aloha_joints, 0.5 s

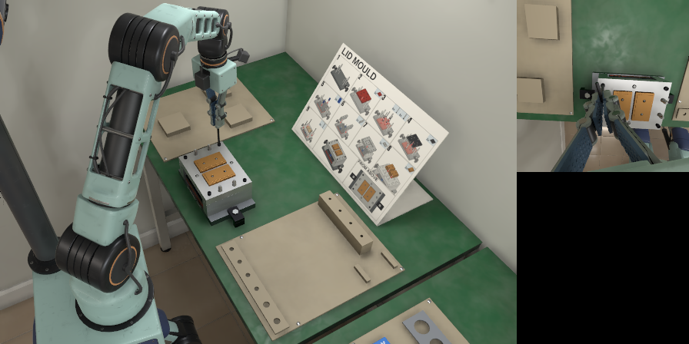R joints -43 32 12 89 -7 61 -151, 360 422 174, 0 0 -100, 48 -88 0, 4. Torso joints 337. Base. Camera 115 -566 1059, 23 64 -73, 94 -33 1
[-0.752, 0.550, 0.217, 1.546, -0.130, 1.060, -2.637, 0.03, 0.337, 0.000, 0.000, 0.000]

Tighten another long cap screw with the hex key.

[-0.853, 0.547, 0.077, 1.546, -0.051, 1.054, -1.965, 0.00, 0.337, 0.000, 0.000, 0.000]
